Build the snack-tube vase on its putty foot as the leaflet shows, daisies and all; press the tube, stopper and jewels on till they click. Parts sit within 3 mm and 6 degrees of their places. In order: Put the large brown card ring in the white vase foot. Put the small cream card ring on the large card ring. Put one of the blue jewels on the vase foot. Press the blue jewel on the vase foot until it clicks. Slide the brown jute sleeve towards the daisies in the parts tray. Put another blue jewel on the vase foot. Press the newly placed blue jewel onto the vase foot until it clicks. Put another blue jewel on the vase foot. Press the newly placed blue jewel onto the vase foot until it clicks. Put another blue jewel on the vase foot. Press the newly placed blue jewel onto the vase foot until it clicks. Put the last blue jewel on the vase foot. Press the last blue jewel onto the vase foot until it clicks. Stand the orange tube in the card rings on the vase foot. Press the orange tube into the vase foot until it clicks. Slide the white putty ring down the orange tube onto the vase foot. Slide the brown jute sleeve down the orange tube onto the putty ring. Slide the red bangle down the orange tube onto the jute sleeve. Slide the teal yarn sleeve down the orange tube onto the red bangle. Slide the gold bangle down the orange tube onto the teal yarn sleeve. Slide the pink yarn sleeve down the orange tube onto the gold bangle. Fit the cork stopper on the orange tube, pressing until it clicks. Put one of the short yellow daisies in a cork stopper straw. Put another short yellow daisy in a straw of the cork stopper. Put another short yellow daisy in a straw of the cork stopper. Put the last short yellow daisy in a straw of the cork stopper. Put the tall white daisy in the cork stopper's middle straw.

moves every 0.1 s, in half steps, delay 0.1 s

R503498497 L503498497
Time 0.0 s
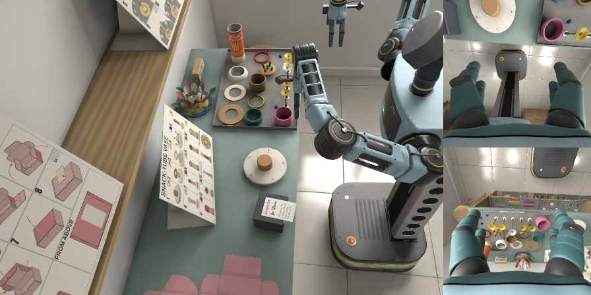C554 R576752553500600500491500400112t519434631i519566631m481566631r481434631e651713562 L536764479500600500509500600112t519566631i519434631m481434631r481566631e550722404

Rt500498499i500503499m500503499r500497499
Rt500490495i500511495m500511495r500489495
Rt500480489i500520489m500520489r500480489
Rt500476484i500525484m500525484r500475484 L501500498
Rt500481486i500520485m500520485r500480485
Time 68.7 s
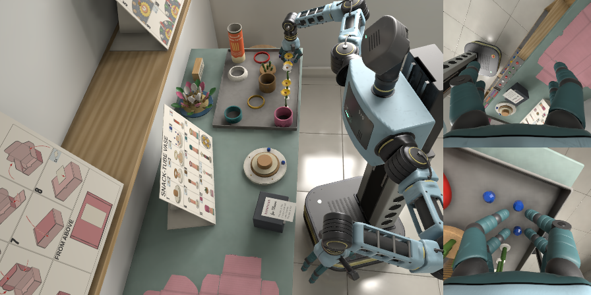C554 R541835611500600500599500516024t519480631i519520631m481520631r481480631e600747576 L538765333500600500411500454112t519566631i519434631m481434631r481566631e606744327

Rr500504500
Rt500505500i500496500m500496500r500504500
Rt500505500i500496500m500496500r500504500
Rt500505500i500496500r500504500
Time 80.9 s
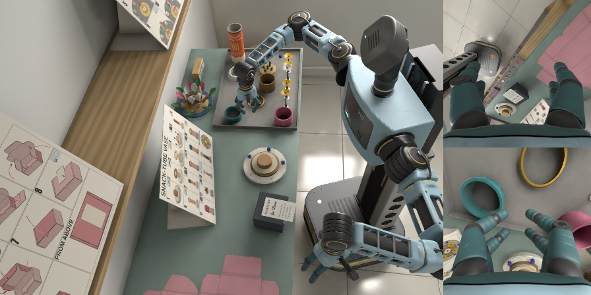C554 R486819527499600499600501507026t519479631i519521631m481521631r481479631e546755571 L537765333500600500411500454112t519566631i519434631m481434631r481566631e606744327

R535488638501560498500m500499500r500501500
R539488636500560500500
R543488634500558500500
R547488632500558500500e575470514
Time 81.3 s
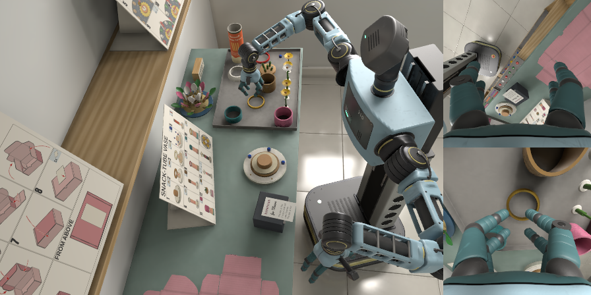C554 R492818550499600499596501472025t519480631i519520631m481520631r481480631e561748577 L537765333500600500411500454112t519566631i519434631m481434631r481566631e606744327

R550488632501558498500e569476509
R554488630501560498500
R558488629501560498500
R563488627500560500500
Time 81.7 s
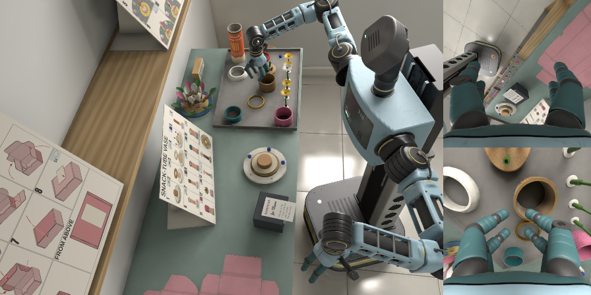C554 R500816572499600499581500442025t519480631i519520631m481520631r481480631e573743579 L537765333500600500411500454112t519566631i519434631m481434631r481566631e606744327

R565488627500558500500
R567488625500558500500
R567492625501558498500e538490496
R568500624501558498500e525498498
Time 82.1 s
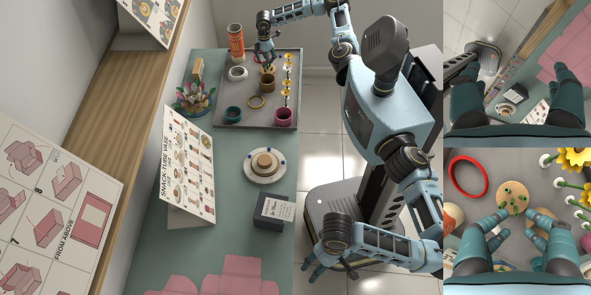C554 R511814594499600499557500418025t519480631i519520631m481520631r481480631e582739579 L537765333500600500411500454112t519566631i519434631m481434631r481566631e606744327

R566512620501556498500e513506500
R561532613500552500500
R554550596500546500500
R537562568503532500500
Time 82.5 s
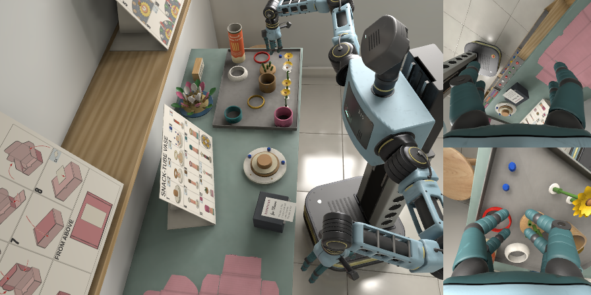C554 R521817613499600498528499404025t519480631i519520631m481520631r481480631e586739579 L537765333500600500411500454112t519566631i519434631m481434631r481566631e606744327

R522562539503518500500
R510542516503508500500
R505522504
hold
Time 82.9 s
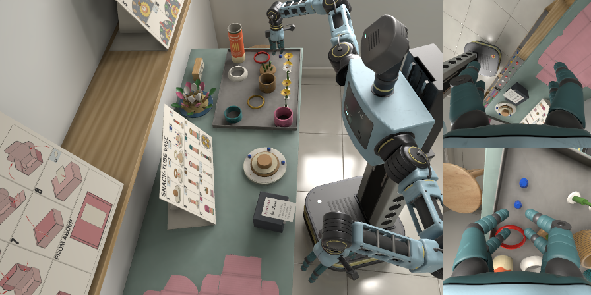C554 R525826621500600499516499401025t519480631i519520631m481520631r481480631e582742579 L537765333500600500411500454112t519566631i519434631m481434631r481566631e606744327

hold
hold
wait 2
R501498498
hold
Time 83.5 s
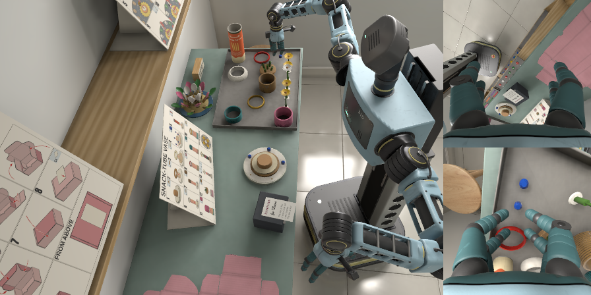C554 R525826620500600500516500401025t519480631i519520631m481520631r481480631e582742579 L537765333500600500411500454112t519566631i519434631m481434631r481566631e606744327

R503498497
hold
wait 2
R501522498
R500546497
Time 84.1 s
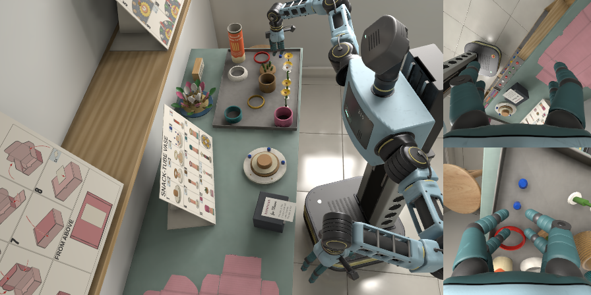C554 R525826620500600500516500401025t519480631i519520631m481520631r481480631e582741579 L537765333500600500411500454112t519566631i519434631m481434631r481566631e606744327

R500554497
R500544500
R500526500
hold
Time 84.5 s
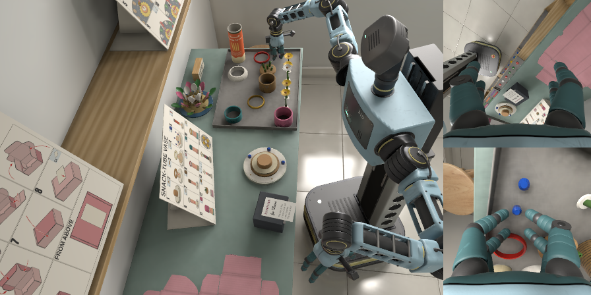C554 R525835620500600499516499401025t519480631i519520631m481520631r481480631e579744579 L537765333500600500411500454112t519566631i519434631m481434631r481566631e606744327

hold
R503502500t500505500i500495500m500496500r500504500
hold
Ri500495500m500496500r500504500
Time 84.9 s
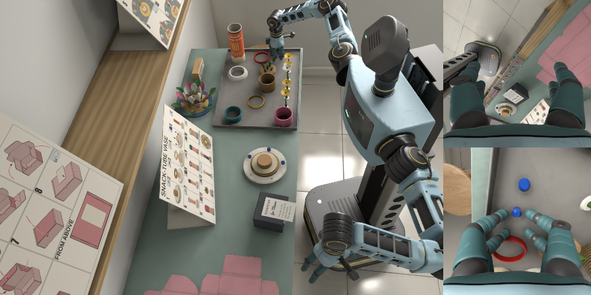C554 R525835620500600500516500401024t519480631i519520631m481520631r481480631e578744579 L538765333500600500411500454112t519566631i519434631m481434631r481566631e606744327

Rt500505500i500494500m500496500r500504500
Rt500505500m500496500r500504500
Rt500505500i500494499m500496500r500504500
Rt500501500i500498499m500496500r500504500
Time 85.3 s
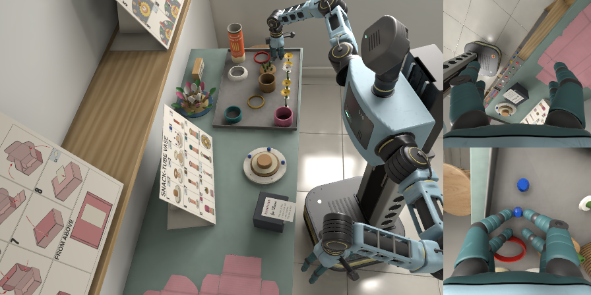C554 R525835620500600499516500401014t519487631i519517632m481515631r481485631e578744579 L538766333500600500411500454112t519566631i519434631m481434631r481566631e606744327

Rm500496500r500504500
R502504501m500496500r500504500
Rt500499500i500499500m500496501r500504501
Rm500496500r500504500
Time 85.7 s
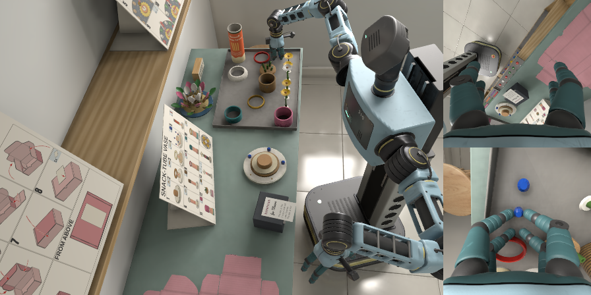C554 R525835620500600500516500401014t519488631i519517631m481510631r481490631e578744579 L537766333500600500411500454112t519566631i519434631m481434631r481566631e606744327

Rm500495500r500504500
Rt500502499i500497499m500498499r500502499
Rt500504499i500494498m500495498r500505498
hold
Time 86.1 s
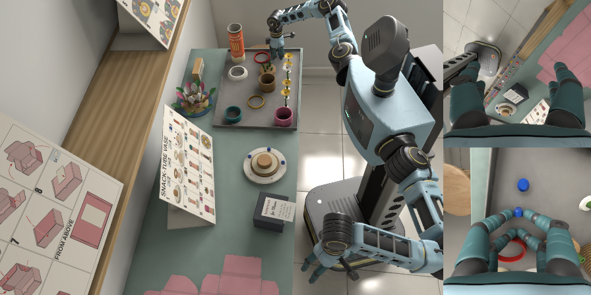C554 R525835620500600500516500401014t519487631i519517631m481507631r481493631e578744579 L537766333500600500411500454112t519566631i519434631m481434631r481566631e606744327

Ri500493498
Rm500496498
hold
hold
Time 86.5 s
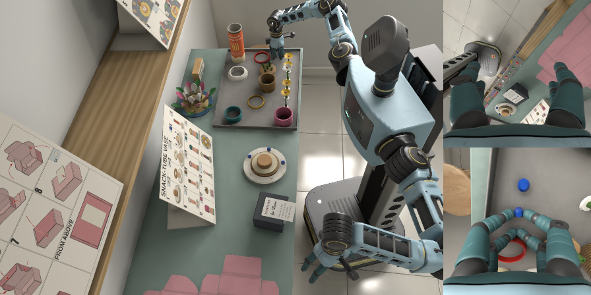C554 R525835620500600500516500401012t519489631i519517631m481506631r481493631e578744579 L537766333500600500411500454112t519566631i519434631m481434631r481566631e606744327

R502476501
R502448501
R502418501e534482497
R501404496e534482497
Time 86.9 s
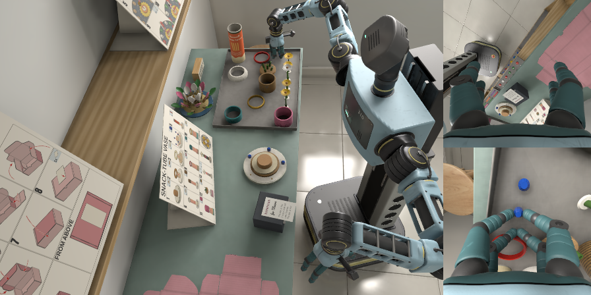C554 R525832620500600500516500401012t519488631i519516631m481506631r481493631e580743579 L537765334500600500411500454112t519566631i519434631m481434631r481566631e606744327

R492412475500496500500
R482428450500494500500
R467450419498492499500
R456466394498490499500
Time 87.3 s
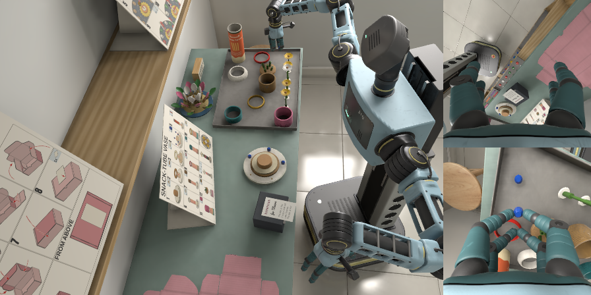C554 R523818617499600500518500402012t519488631i519516631m481506631r481493631e586739579 L538765333500600500411500454112t519566631i519434631m481434631r481566631e606744327

R451480379498488499500
R449488372500486500500e492500501
R447496371500486500500e479506503
R447498371499486502500e469516505
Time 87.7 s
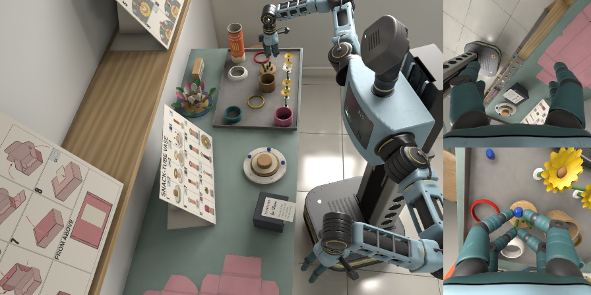C554 R515814598500600500524500403012t519488631i519516631m481506631r481493631e586737578 L537765333500600500411500454112t519566631i519434631m481434631r481566631e606744327

R446500370497486500500
R447500371497486500500
R448502369497486500500
R453502370499488502500
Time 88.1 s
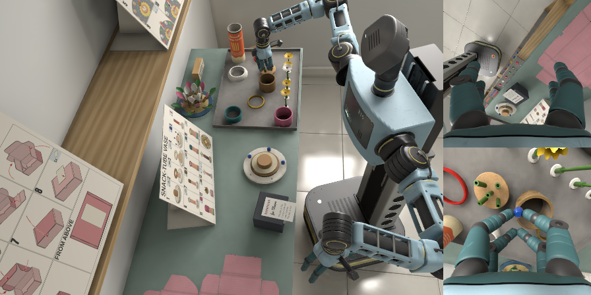C554 R506814577500600500532500405012t519488631i519516631m481506631r481493631e580740579 L537765333500600500411500454112t519566631i519434631m481434631r481566631e606743327

R454502369499488502500
R457500369499486502500
R460500368500486500500t500504498i500495499
R461500367499486502500
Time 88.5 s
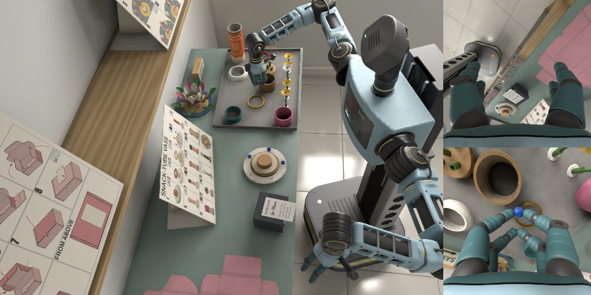C554 R498814555500600500539500408012t519488631i519516631m481506631r481493631e569744579 L537765333500600500411500454112t519566631i519434631m481434631r481566631e606743327

R465502365499486502500
R468500365499486502500
R471500365497488500500
R474500364499488502500
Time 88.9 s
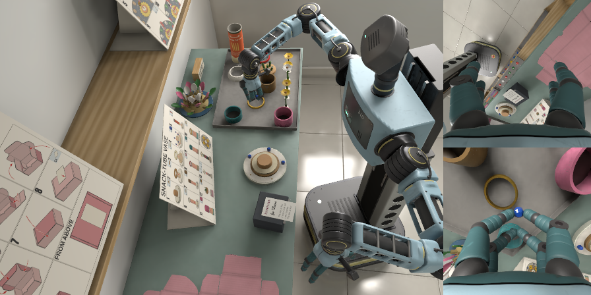C554 R490815529500600501547500412012t519489630i519517631m481506631r481493631e550753573 L537765333500600500411500454112t519566631i519434631m481434631r481566631e606743327

R476502364499488502500
R479502364500486500500e408530435
R482500364500486500500i500493498e410526426
R483500362499486502500
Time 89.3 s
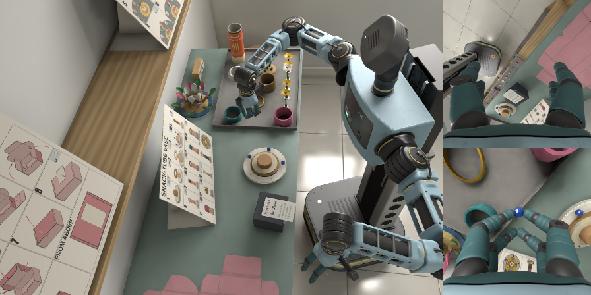C554 R487815509500600500552500415012t519489630i519517631m481506631r481493631e538758566 L537765333500600500411500454112t519566631i519434631m481434631r481566631e606743327

R486500362499486502500
R489500362499486502500
R491500363499488502500
R491502363499488502500
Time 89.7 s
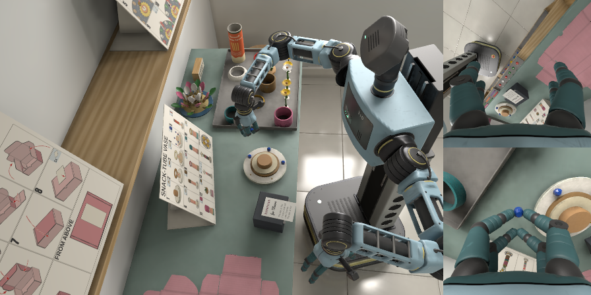C554 R484815486500600501559500419012t519489630i519517631m481506631r481493631e524762551 L537765333500600500411500454112t519566631i519434631m481434631r481566631e606744327

R492504364499488502500
R492508364497486500500
R492514364497486500500
R491522372499488502500
